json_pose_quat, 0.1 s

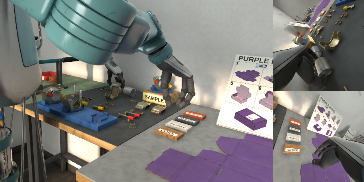R 518 -123 146, 0 0 -100, 100 0 0, 17, tips 15 31 124, 21 63 126, 4 63 125. L 465 504 38, 13 11 -98, -65 76 0, 39, tips 15 -9 116, 15 -84 117, 6 -44 74. Base. Camera 244 -690 335, 26 93 -25, 96 -26 6
{"right": {"position": [0.518, -0.123, 0.146], "rotation": [0.002, -0.708, -0.706, -0.001], "gripper": 0.017, "thumb": [0.015, 0.031, 0.124], "index": [0.021, 0.063, 0.126], "middle": [0.004, 0.063, 0.125]}, "left": {"position": [0.465, 0.504, 0.038], "rotation": [0.083, -0.342, 0.936, 0.029], "gripper": 0.039, "thumb": [0.015, -0.009, 0.116], "index": [0.015, -0.084, 0.117], "middle": [0.006, -0.044, 0.074]}, "base": [0.000, 0.000, 0.000]}

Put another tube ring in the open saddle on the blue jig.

{"right": {"thumb": [0.014, 0.030, 0.124], "index": [0.021, 0.064, 0.126]}, "left": {"position": [0.467, 0.505, 0.027], "rotation": [0.083, -0.342, 0.935, 0.030], "index": [0.015, -0.084, 0.116]}}
